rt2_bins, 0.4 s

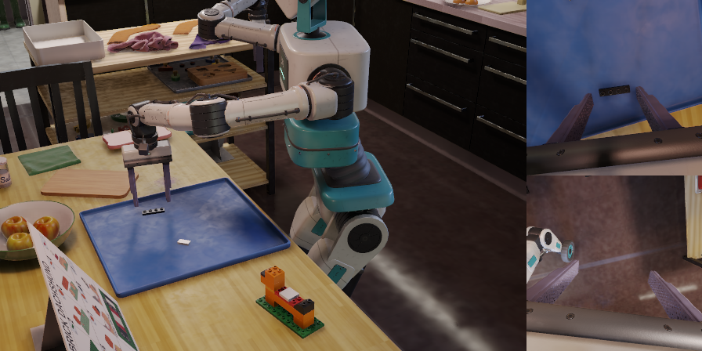R 170 -603 977, 0 0 -100, 0 -100 0, 128. L 530 87 810, 0 0 -100, 98 18 0, 79. Base. Camera 336 1656 1682, -7 -88 -46, -100 9 -2

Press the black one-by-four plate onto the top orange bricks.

0 128 128 128 128 128 128 0 129 129 107 128 128 128 98 128 128 128
